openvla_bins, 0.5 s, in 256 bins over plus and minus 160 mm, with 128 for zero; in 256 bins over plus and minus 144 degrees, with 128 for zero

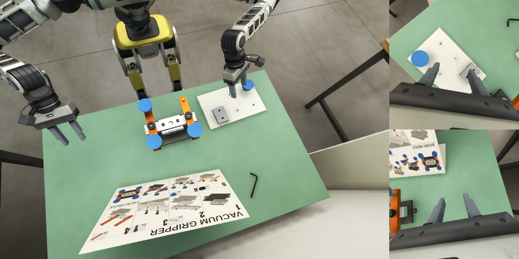R -398 31 583, 16 78 60, -94 31 -14, 43. L 180 -167 723, 28 55 79, -60 74 -30, 68. Base. Camera 762, 4 -33 -94

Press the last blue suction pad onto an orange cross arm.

128 128 128 128 128 128 101 178 86 168 128 125 111 164 128 128 128
